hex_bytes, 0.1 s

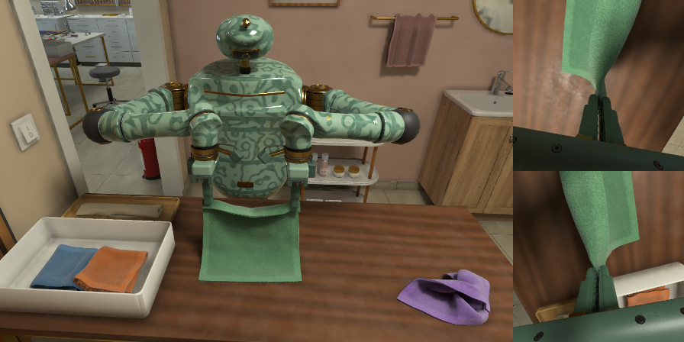R -127 513 717, 0 100 -10, -5 -10 -99, 4. L 99 513 704, 0 100 -10, 5 10 99, 4. Base. Camera 686, 0 51 86, 100 0 0

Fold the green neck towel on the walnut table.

80B7558A682480B806FB38018B48A07E57FF805F74800800800
